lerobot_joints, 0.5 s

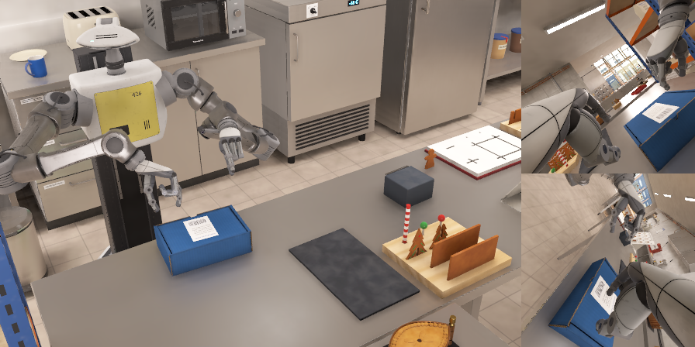R joints 71 53 -55 116 72 -62 -11, 662 -68 984, 41 -7 -91, 14 99 -1, 30, tips 13 19 134, 17 84 136, 6 47 80, -11 43 71. L joints 31 41 -26 138 12 -74 44, 619 168 1008, 59 -18 -79, -75 24 -62, 31, tips 13 -18 134, 16 -84 136, 7 -47 80, -11 -44 71. Torso joints 619. Base. Camera 2047 -480 1897, -77 40 -50, 49 87 -4
{"right_j1.pos": 71.2, "right_j2.pos": 52.5, "right_j3.pos": -55.1, "right_j4.pos": 116.0, "right_j5.pos": 71.8, "right_j6.pos": -61.7, "right_j7.pos": -10.9, "right_grip.pos": 29, "right_thumb_x.pos": 13.3, "right_thumb_y.pos": 18.8, "right_thumb_z.pos": 134.1, "right_index_x.pos": 16.5, "right_index_y.pos": 83.9, "right_index_z.pos": 135.6, "right_middle_x.pos": 6.5, "right_middle_y.pos": 46.6, "right_middle_z.pos": 80.0, "right_ring_x.pos": -10.9, "right_ring_y.pos": 43.1, "right_ring_z.pos": 71.0, "left_j1.pos": 31.0, "left_j2.pos": 41.0, "left_j3.pos": -25.8, "left_j4.pos": 138.1, "left_j5.pos": 12.2, "left_j6.pos": -73.7, "left_j7.pos": 44.3, "left_grip.pos": 30, "left_thumb_x.pos": 13.3, "left_thumb_y.pos": -18.0, "left_thumb_z.pos": 133.7, "left_index_x.pos": 16.4, "left_index_y.pos": -83.8, "left_index_z.pos": 135.8, "left_middle_x.pos": 7.1, "left_middle_y.pos": -47.4, "left_middle_z.pos": 80.1, "left_ring_x.pos": -10.6, "left_ring_y.pos": -43.6, "left_ring_z.pos": 71.5, "t1.pos": 619.1, "forward.pos": 0.0, "left.pos": 0.0, "turn_left.pos": 0.0}

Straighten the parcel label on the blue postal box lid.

{"right_j1.pos": 65.7, "right_j2.pos": 65.7, "right_j3.pos": -50.2, "right_j4.pos": 127.0, "right_j5.pos": 69.9, "right_j6.pos": -57.1, "right_j7.pos": -16.9, "right_grip.pos": 30, "right_thumb_x.pos": 12.9, "right_thumb_y.pos": 18.2, "right_thumb_z.pos": 134.1, "right_index_x.pos": 16.5, "right_index_y.pos": 83.9, "right_index_z.pos": 135.6, "right_middle_x.pos": 6.3, "right_middle_y.pos": 46.6, "right_middle_z.pos": 79.2, "right_ring_x.pos": -10.9, "right_ring_y.pos": 43.1, "right_ring_z.pos": 71.0, "left_j1.pos": 31.0, "left_j2.pos": 41.0, "left_j3.pos": -25.9, "left_j4.pos": 137.9, "left_j5.pos": 12.2, "left_j6.pos": -73.6, "left_j7.pos": 44.3, "left_grip.pos": 30, "left_thumb_x.pos": 13.3, "left_thumb_y.pos": -17.9, "left_thumb_z.pos": 133.7, "left_index_x.pos": 16.4, "left_index_y.pos": -83.8, "left_index_z.pos": 135.8, "left_middle_x.pos": 7.1, "left_middle_y.pos": -47.0, "left_middle_z.pos": 79.8, "left_ring_x.pos": -10.6, "left_ring_y.pos": -43.6, "left_ring_z.pos": 70.7, "t1.pos": 619.1, "forward.pos": 0.0, "left.pos": 0.0, "turn_left.pos": 0.0}
